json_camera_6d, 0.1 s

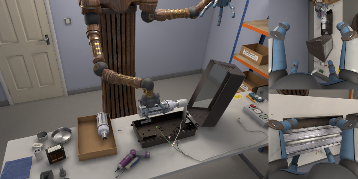R 135 137 1519, 19 59 79, 87 27 -41, 147, tips 0 -83 179, 83 0 179, 0 83 179, -84 0 179. L 593 -532 1510, -33 93 -15, -83 -20 53, 195, tips 0 110 179, 110 0 179, 0 -110 179, -110 0 179. Camera 1197, 1 -83 -55
{"right": {"position": [0.135, 0.137, 1.519], "rotation": [0.451, -0.765, 0.460, 0.872, 0.267, -0.410], "gripper": 0.147, "thumb": [0.000, -0.083, 0.179], "index": [0.083, 0.000, 0.179], "middle": [0.000, 0.083, 0.179], "ring": [-0.084, 0.000, 0.179]}, "left": {"position": [0.593, -0.532, 1.510], "rotation": [-0.460, -0.297, -0.837, -0.826, -0.202, 0.526], "gripper": 0.195, "thumb": [0.000, 0.110, 0.179], "index": [0.110, 0.000, 0.179], "middle": [0.000, -0.110, 0.179], "ring": [-0.110, 0.000, 0.179]}}

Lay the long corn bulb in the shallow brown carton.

{"right": {"position": [0.150, 0.134, 1.522], "rotation": [0.463, -0.691, 0.554, 0.886, 0.338, -0.319], "gripper": 0.147, "thumb": [0.000, -0.083, 0.179], "index": [0.083, 0.000, 0.179], "middle": [0.000, 0.083, 0.179], "ring": [-0.083, 0.000, 0.179]}, "left": {"position": [0.593, -0.532, 1.510], "rotation": [-0.460, -0.298, -0.836, -0.826, -0.202, 0.526], "gripper": 0.195, "thumb": [0.000, 0.110, 0.179], "index": [0.110, 0.000, 0.179], "middle": [0.000, -0.110, 0.179], "ring": [-0.110, 0.000, 0.179]}}
